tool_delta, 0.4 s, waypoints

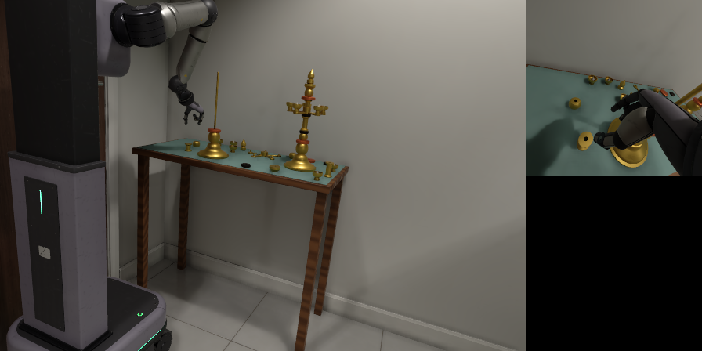R -288 196 1538, -20 91 35, 86 0 50, 30, tips 13 10 104, 13 68 106, 5 37 62, -9 34 55. Base. Camera 1089, 2 25 97, 100 -10 0

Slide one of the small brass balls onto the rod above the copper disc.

R553555607519503458504t500497500i500503500m500500501r500500501 B500500500
